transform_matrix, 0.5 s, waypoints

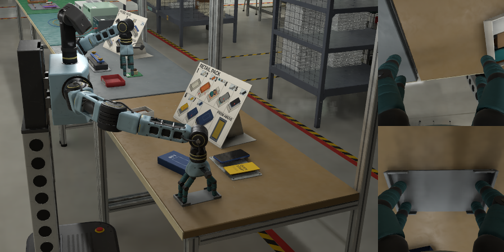R 458 -598 16, 0 0 -100, -98 -22 0, 100, tips 19 -58 131, 19 58 131, -19 58 131, -19 -58 131. L 330 385 198, 0 0 -100, 0 -100 0, 112, tips 19 66 131, 19 -66 131, -19 -66 131, -19 66 131. Base. Camera 41 -2232 962, 21 90 -38, 97 -22 1
right matrix: 0.217 -0.976 -0.001 0.458 -0.976 -0.217 -0.001 -0.598 0.001 0.001 -1.000 0.016; gripper: 0.100; thumb: 0.019 -0.058 0.131; index: 0.019 0.058 0.131; middle: -0.019 0.058 0.131; ring: -0.019 -0.058 0.131
left matrix: 1.000 0.000 -0.002 0.330 0.000 -1.000 0.000 0.385 -0.002 0.000 -1.000 0.198; gripper: 0.112; thumb: 0.019 0.066 0.131; index: 0.019 -0.066 0.131; middle: -0.019 -0.066 0.131; ring: -0.019 0.066 0.131
base: 0.000 0.000 0.000

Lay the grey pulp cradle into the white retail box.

right matrix: 0.217 -0.976 0.000 0.458 -0.976 -0.217 -0.002 -0.598 0.002 0.000 -1.000 0.015; gripper: 0.112; thumb: 0.019 -0.067 0.131; index: 0.019 0.070 0.130; middle: -0.019 0.070 0.130; ring: -0.019 -0.071 0.130
left matrix: 1.000 0.000 -0.002 0.330 0.000 -1.000 0.000 0.386 -0.002 0.000 -1.000 0.198
base: 0.000 0.000 -0.001
